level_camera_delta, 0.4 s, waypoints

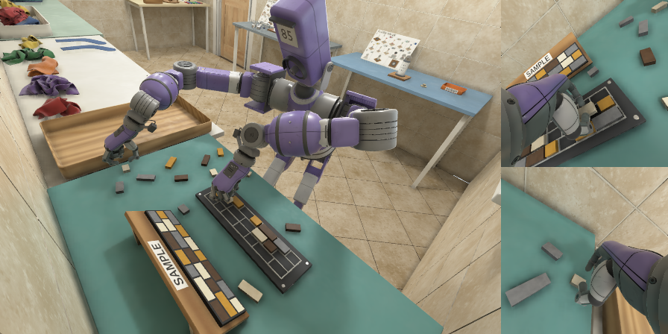R -378 576 652, 0 100 0, -87 0 -50, 15, tips 17 26 107, 17 68 108, 7 44 74, -10 41 66. L -18 567 520, 8 99 7, 74 -10 67, 9, tips 18 -30 107, 18 -62 108, 7 -45 63, -10 -43 56. Base. Camera 605, 7 64 76, 99 -10 0

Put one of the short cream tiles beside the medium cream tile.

R500507499499501501499t500500500i500500500m500500500r500500500 L500505500500500500491t500494497i501507497m500500500r500500500 B500500500
